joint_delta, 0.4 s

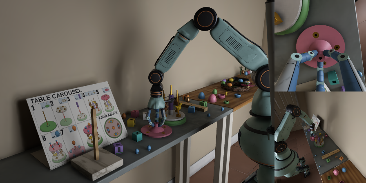R joints -16 34 104 -4 34 -91, 454 139 844, 0 0 -100, -35 94 0, 20, tips 0 -17 146, 15 9 146, -16 10 146. Torso joints 265. Base. Camera -99 1247 1354, 50 -83 -26, -86 -51 -2

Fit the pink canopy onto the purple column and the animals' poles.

R491403546503550483485t500513494i485491491m516490491
